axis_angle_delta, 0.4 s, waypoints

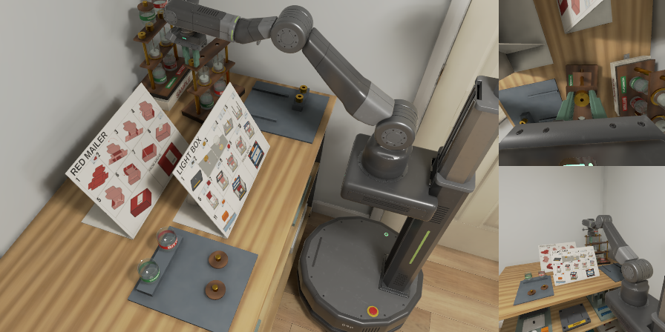R 775 -65 272, 0 0 -100, 99 -13 0, 26. Base. Camera 162 1042 1165, 22 -61 -76, -94 -34 0

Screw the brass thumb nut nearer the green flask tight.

position: 0.0 -0.1 0.0; rotation: 0.00 0.00 -1.00 17.3; gripper: 1.7
base: 0.0 0.0 0.0
